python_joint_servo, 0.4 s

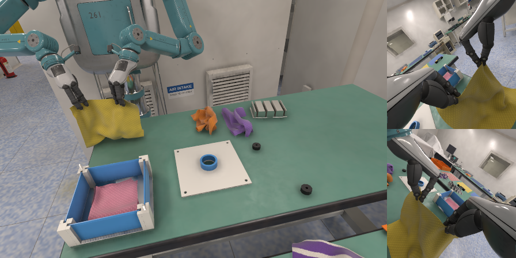R joints 50 48 -77 124 24 -59 67, 410 -103 190, 3 19 -98, 95 31 9, 0, tips 12 42 125, 23 47 125, 3 51 126. L joints 22 17 -48 117 9 -76 42, 409 15 179, 3 -19 -98, -95 28 -9, 0, tips 13 -42 124, 25 -46 124, 2 -49 127. Torso joints 436. Base. Camera 1102 175 503, -81 10 -57, 18 98 -8
right.servo_j([0.875, 0.835, -1.341, 2.161, 0.412, -1.037, 1.173])
right.gripper.move(0.000)
right.move_thumb(0.012, 0.042, 0.125)
right.move_index(0.023, 0.047, 0.125)
right.move_middle(0.003, 0.051, 0.126)
left.servo_j([0.388, 0.304, -0.832, 2.035, 0.157, -1.331, 0.727])
left.gripper.move(0.000)
left.move_thumb(0.013, -0.042, 0.124)
left.move_index(0.025, -0.046, 0.124)
left.move_middle(0.002, -0.049, 0.127)
torso.move(0.436)
base.move(0.000, 0.000, 0.000)

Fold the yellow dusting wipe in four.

right.servo_j([0.854, 0.784, -1.380, 2.034, 0.282, -0.957, 1.189])
right.move_thumb(0.017, 0.062, 0.117)
right.move_index(0.019, 0.035, 0.120)
right.move_middle(0.005, 0.043, 0.122)
left.servo_j([0.385, 0.294, -0.852, 1.903, 0.080, -1.177, 0.716])
left.move_thumb(0.018, -0.061, 0.117)
left.move_index(0.020, -0.036, 0.120)
left.move_middle(0.004, -0.040, 0.122)
